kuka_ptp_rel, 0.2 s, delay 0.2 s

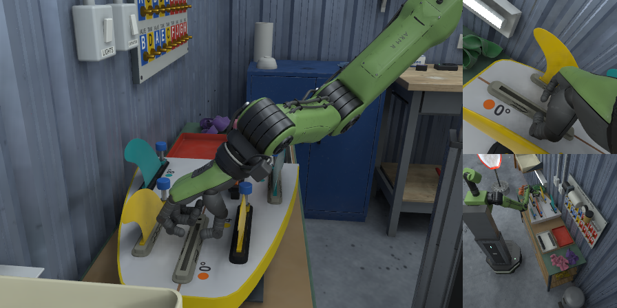R joints 19 36 81 -83 63, 519 -514 112, 2 -3 -100, 34 -94 4, 12, tips 17 28 106, 17 66 107, 6 43 74, -10 40 66. Torso joints 778. Base. Camera 1012 -217 485, -84 -39 -36, -43 90 1

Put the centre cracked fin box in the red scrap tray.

PTP_REL {A1 -0.37, A2 -0.07, A3 -0.53, A4 1.16, A5 0.50}
GRIP(12.4)
